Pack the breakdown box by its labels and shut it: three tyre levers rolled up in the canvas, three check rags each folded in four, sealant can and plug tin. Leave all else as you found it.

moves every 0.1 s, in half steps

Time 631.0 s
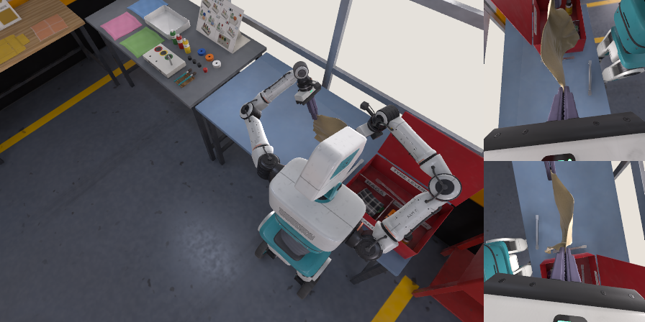C561 R611785424488597523589500546002e649728340 L572795465531590470430500429002e493779465

R502510498500466500500e508512504 L486472510517502515500e518458505
R500510498500468500500e508516506 L488474510515502516500e516460503
R500508500500472500500 L488476508512502514500e516460501
R502508500500478500500 L490482506510502510500e508468500
R500506498500482500500 L492488506508500508500e502470498
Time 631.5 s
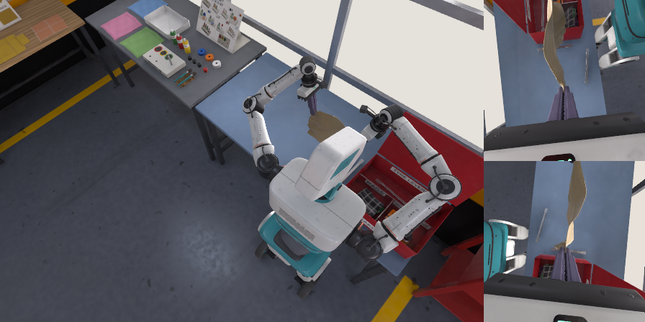C561 R612787424483597520575500567002e652732342 L570789467520596480429500430002e497768466

R498502500500490500500 L496494504504500504500e500478498
hold
R500500500 L500500500
hold
hold
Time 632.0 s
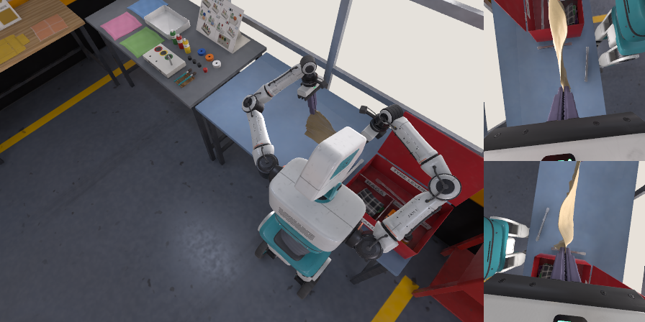C561 R612788424482597519572500570002e652733342 L569788468518597482429500430002e497765466

hold
hold
hold
hold
hold
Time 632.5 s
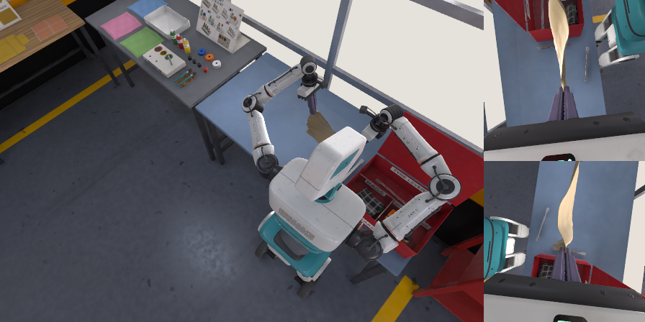C561 R612788424482597519572500570002e652733342 L569788468518597482429500430002e497765466

hold
hold
hold
hold
hold
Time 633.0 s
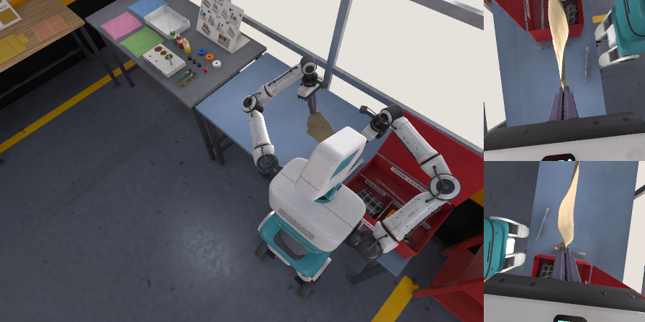C561 R612788424482597519572500570002e652733342 L569788468518597482429500430002e497765466

hold
hold
hold
hold
hold
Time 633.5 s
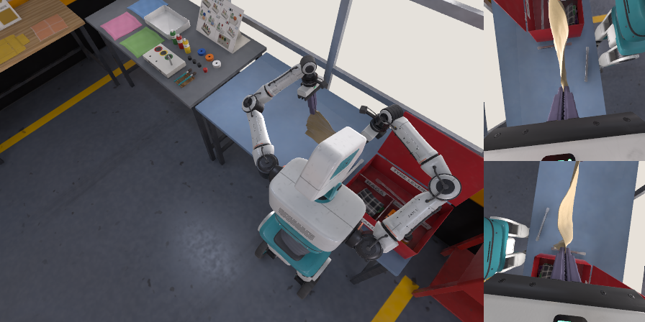C561 R612788424482597519572500570002e652733342 L569788468518597482429500430002e497765466

hold
hold
hold
hold
hold
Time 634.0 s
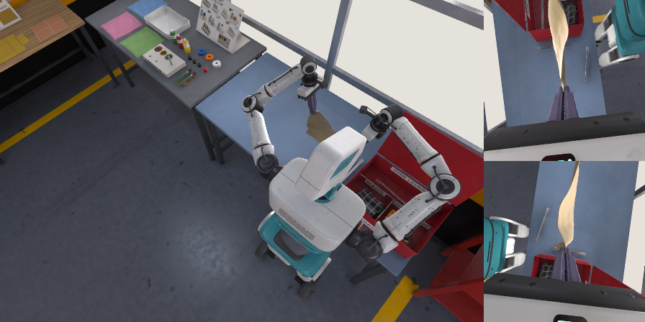C561 R612788424482597519572500570002e652733342 L569788468518597482429500430002e497765466

hold
hold
hold
hold
hold
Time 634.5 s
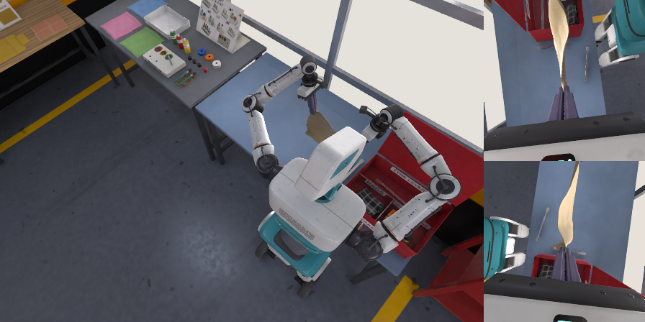C561 R612788424482597519572500570002e652733342 L569788468518597482429500430002e497765466

hold
hold
hold
hold
hold
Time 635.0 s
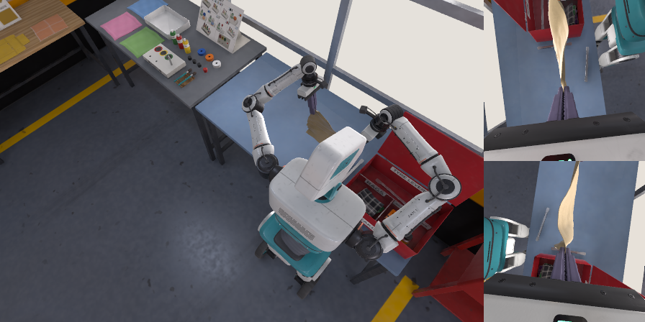C561 R612788424482597519572500570002e652733342 L569788468518597482429500430002e497765466

hold
hold
hold
hold
hold
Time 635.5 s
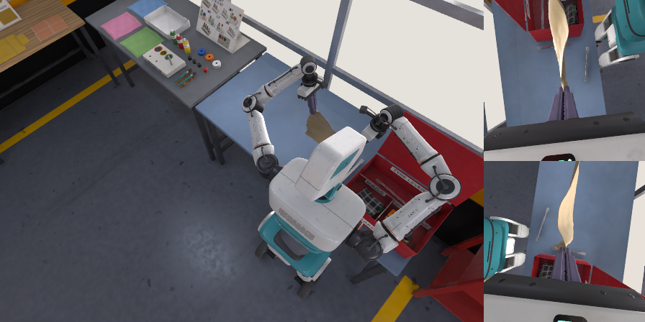C561 R612788424482597519572500570002e652733342 L569788468518597482429500430002e497765466

hold
hold
hold
hold
hold
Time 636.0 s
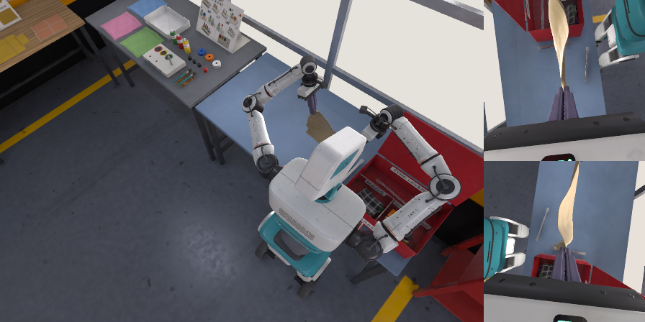C561 R612788424482597519572500570002e652733342 L569788468518597482429500430002e497765466

hold
hold
hold
hold
hold
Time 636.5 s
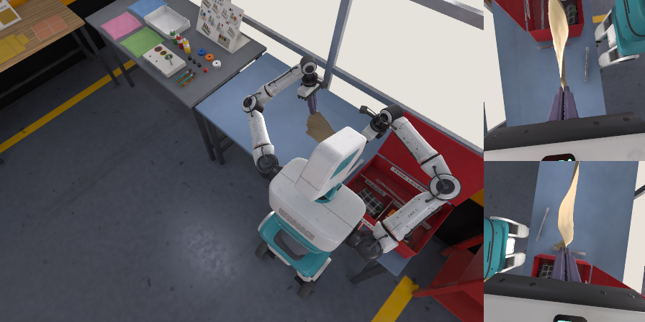C561 R612788424482597519572500570002e652733342 L569788468518597482429500430002e497765466

hold
hold
R502500498 L502500500 B500500501
L504500498500502500500 B500500504
R504500498500502500500 L506500498 B500500508
R506500496 L508500500500502500500 B500500511
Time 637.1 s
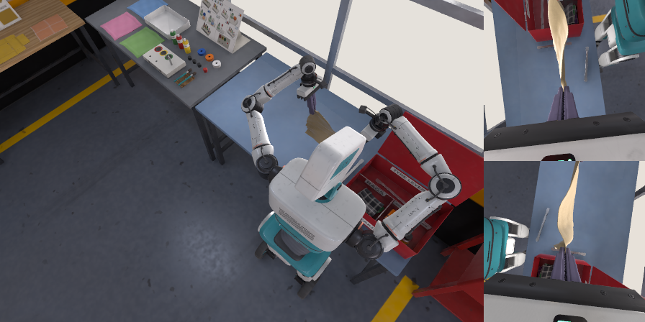C561 R611788424482597519571500570002e653733343 L568788468518597482429500430002e496765465

R508500494500502500500 L512500500500502500500 B500500514
R512500492500504500500 L518500497500504500500 B500500517
R516500487500504500500 L524498495500506500500 B500500519
R518500485500506500500 L526500495500506500500 B500500520
R520500485500506500500 L530500495500506500500 B500500521
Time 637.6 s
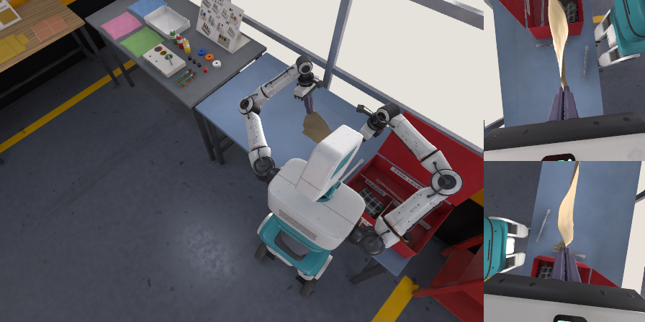C561 R609788426482597519570499572002e655733346 L565788469519597482431500428002e493765463

R522500485500506500500 L534500495500508500500 B500500521
R523500483498508500500 L536500495500508500500 B500500521
R523500481498508500500 L536500493500508500500 B500500520
R523498483500508500500 L534500493500508500500 B500500519
R521500483500506500500 L532500495500506500500 B500500517
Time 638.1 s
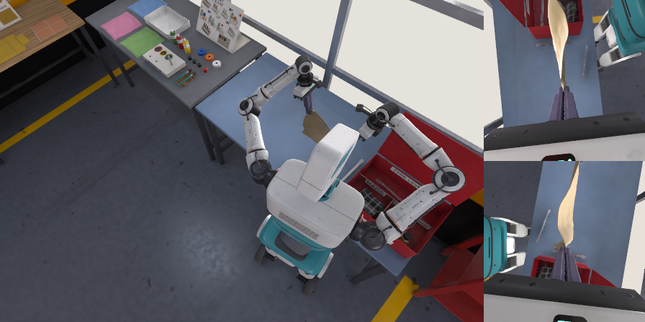C561 R608788426481597518569500572002e658733349 L564788469518597482431500428002e493764460

R522500485500506500500 L530500497500506500500 B500500514
R520500485500506500500 L528500497502506500500 B500500511
R516500487500506500500 L524500495502506500500 B500500508
R514500490 L520498495500504498500 B500500505
R510500494500502500500 L516500497500504498500
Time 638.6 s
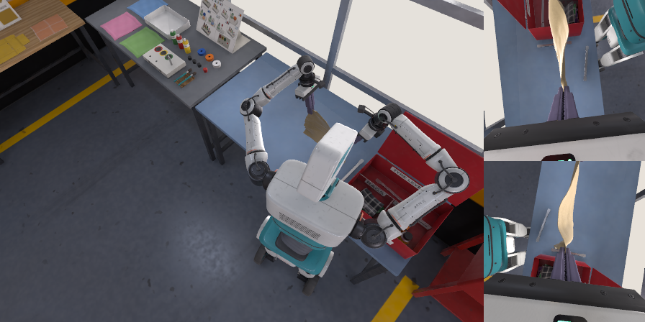C561 R610788425482597518570500571002e661734349 L567788468519597482430500428002e494763458

R508500494500502500500 L514500498
R506500496500502500500 L510500498500502500500
R504500496
hold
hold
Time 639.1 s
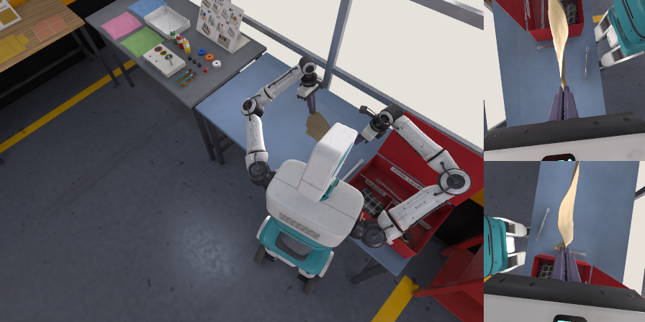C561 R611788424482597519571500570002e662734347 L569788468519597482429501430002e496763459

hold
hold
hold
R500504500 L500504500
R500518500e500518500 L500518500e500518500
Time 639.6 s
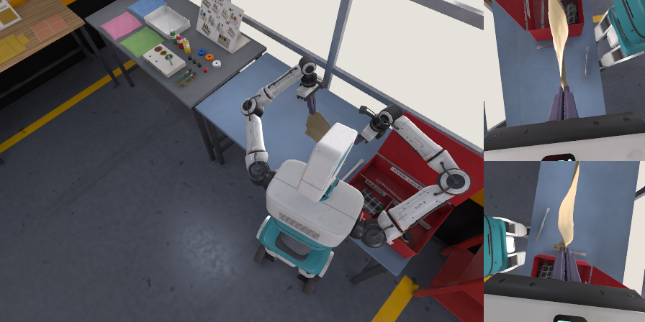C561 R611789424482597519571500570002e662734347 L569788468519597482429501430002e496763459

R500534500e500536500 L500534500e500534500
R500546500e502544500 L500546500e500544500
R500548500e502544500 L500548500e498544500
R500548500e502544500 L500546500e498544500
R500538500e500540500 L500538500e502540500
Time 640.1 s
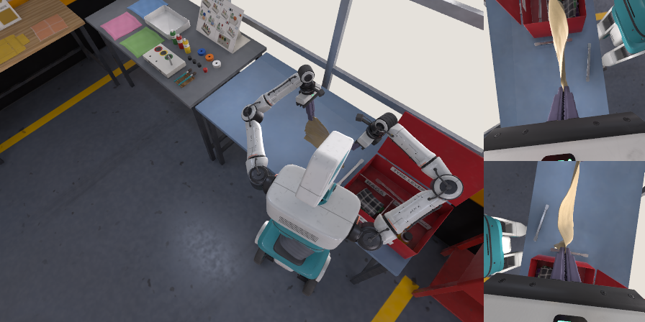C561 R611801424482597519571500570002e662746348 L569801468519597482429501430002e496774459

R502520500e496530498 L500522500e504528500
hold
hold
R498500500
hold
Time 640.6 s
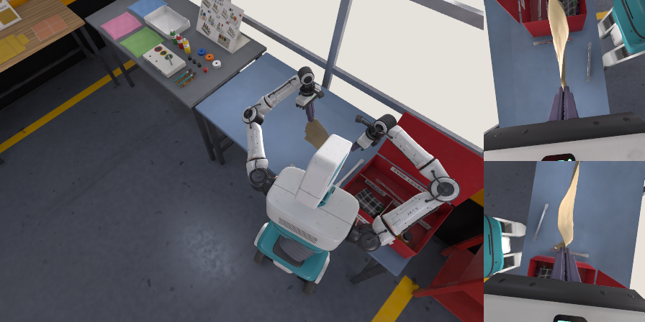C561 R611803424482597519571500570002e662749347 L569803468519597482429501430002e496778458

hold
hold
hold
R492504494 L492502494
R484506487 L482506489e472498497
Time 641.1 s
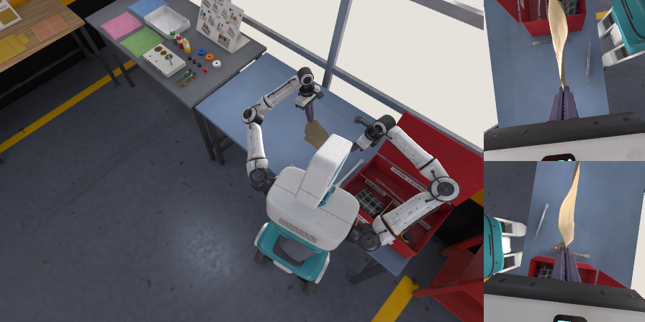C561 R610804423482597519571500570002e662749347 L567803467519597482429501430002e495778458

R475508481 L471508483e462494495
R469510477 L465510479e452492492
R467512475 L463512479e450494490
R465512475 L463512479498502500500e452490488
R465512475 L463512477e451492486
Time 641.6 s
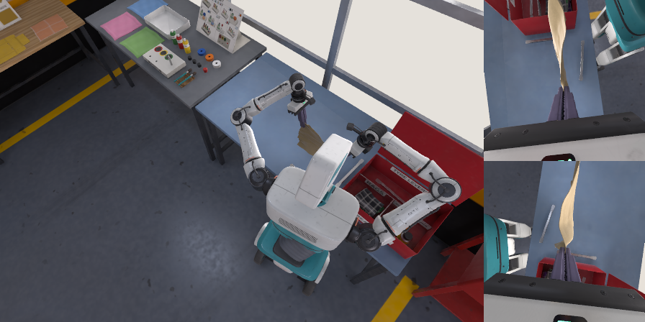C561 R602806417482597519571499570002e661748346 L559806462519597482429501430002e482776456

R467510475 L463512477e458502487
R467510473498502500500 L463512477e466506489
R467512475 L465510479
R469512479 L467510481
R473510481 L471510483498502502500
